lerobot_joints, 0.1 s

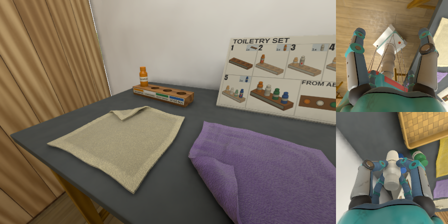R joints 64 135 -102 68 130 -75 -125, 67 -806 185, 2 -1 -100, 45 90 0, 32, tips 0 -20 123, 21 0 122, 0 25 123, -25 0 123. L joints 103 77 -80 142 -69 81 85, 286 224 187, -1 0 -100, 100 1 -1, 126, tips 0 73 123, 73 0 123, 0 -73 123, -73 0 123. Torso joints 385. Base. Head -25 28. Camera 160 -38 205, 80 -37 -46, -42 -91 0
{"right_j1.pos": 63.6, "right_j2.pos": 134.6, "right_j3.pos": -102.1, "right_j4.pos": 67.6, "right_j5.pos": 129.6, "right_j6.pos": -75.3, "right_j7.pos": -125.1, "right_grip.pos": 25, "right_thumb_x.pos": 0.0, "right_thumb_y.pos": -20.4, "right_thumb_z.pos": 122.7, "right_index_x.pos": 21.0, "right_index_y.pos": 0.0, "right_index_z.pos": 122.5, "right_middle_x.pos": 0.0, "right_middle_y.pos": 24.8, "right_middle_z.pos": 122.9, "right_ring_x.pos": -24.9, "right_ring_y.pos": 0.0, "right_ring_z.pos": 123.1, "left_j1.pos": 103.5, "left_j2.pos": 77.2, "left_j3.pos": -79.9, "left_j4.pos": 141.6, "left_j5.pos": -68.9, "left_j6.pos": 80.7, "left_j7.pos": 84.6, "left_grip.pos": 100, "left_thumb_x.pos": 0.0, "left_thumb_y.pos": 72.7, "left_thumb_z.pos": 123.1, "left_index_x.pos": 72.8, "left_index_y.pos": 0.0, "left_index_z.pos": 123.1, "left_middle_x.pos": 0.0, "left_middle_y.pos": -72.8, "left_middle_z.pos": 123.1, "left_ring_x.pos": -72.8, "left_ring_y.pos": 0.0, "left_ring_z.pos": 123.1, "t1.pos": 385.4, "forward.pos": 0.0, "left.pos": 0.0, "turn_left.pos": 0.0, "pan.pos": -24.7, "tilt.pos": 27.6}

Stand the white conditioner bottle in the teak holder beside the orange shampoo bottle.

{"right_j1.pos": 60.2, "right_j2.pos": 139.7, "right_j3.pos": -91.5, "right_j4.pos": 76.8, "right_j5.pos": 126.8, "right_j6.pos": -78.9, "right_j7.pos": -117.2, "right_grip.pos": 14, "right_thumb_x.pos": 0.0, "right_thumb_y.pos": -9.8, "right_thumb_z.pos": 118.0, "right_index_x.pos": 6.3, "right_index_y.pos": 0.0, "right_index_z.pos": 115.7, "right_middle_x.pos": 0.0, "right_middle_y.pos": 8.0, "right_middle_z.pos": 116.0, "right_ring_x.pos": -7.2, "right_ring_y.pos": 0.0, "right_ring_z.pos": 116.3, "left_j1.pos": 103.5, "left_j2.pos": 77.2, "left_j3.pos": -79.9, "left_j4.pos": 141.5, "left_j5.pos": -68.9, "left_j6.pos": 80.7, "left_j7.pos": 84.5, "left_grip.pos": 100, "left_thumb_x.pos": 0.0, "left_thumb_y.pos": 72.7, "left_thumb_z.pos": 123.1, "left_index_x.pos": 72.8, "left_index_y.pos": 0.0, "left_index_z.pos": 123.1, "left_middle_x.pos": 0.0, "left_middle_y.pos": -72.8, "left_middle_z.pos": 123.1, "left_ring_x.pos": -72.8, "left_ring_y.pos": 0.0, "left_ring_z.pos": 123.1, "t1.pos": 385.3, "forward.pos": -0.2, "left.pos": 0.0, "turn_left.pos": 0.0, "pan.pos": -24.7, "tilt.pos": 27.6}
